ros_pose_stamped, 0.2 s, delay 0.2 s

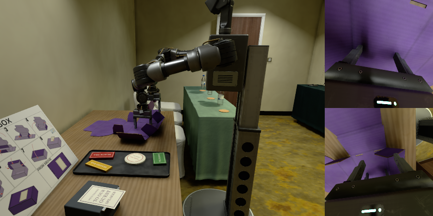R 478 -100 917, -5 7 -100, -100 -1 5, 82. L 513 25 835, 0 -7 -100, 100 0 0, 89. Base. Camera 146 1204 1299, 19 -95 -26, -98 -20 1
right_pose: {position: {x: 0.4782, y: -0.0996, z: 0.9165}, orientation: {x: -0.709, y: 0.704, z: 0.044, w: 0.007}}
right_gripper: {position: 0.0818}
left_pose: {position: {x: 0.5126, y: 0.0251, z: 0.8354}, orientation: {x: 0.706, y: 0.707, z: -0.023, w: 0.024}}
left_gripper: {position: 0.0893}
base: {forward: 0.0000, left: 0.0000, turn_left: 0.000}

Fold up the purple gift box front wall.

right_pose: {position: {x: 0.5245, y: -0.1012, z: 0.9031}, orientation: {x: -0.707, y: 0.705, z: -0.001, w: 0.052}}
right_gripper: {position: 0.0804}
left_pose: {position: {x: 0.5126, y: 0.0265, z: 0.8323}, orientation: {x: 0.707, y: 0.707, z: -0.023, w: 0.023}}
left_gripper: {position: 0.0553}
base: {forward: 0.0001, left: 0.0000, turn_left: 0.000}
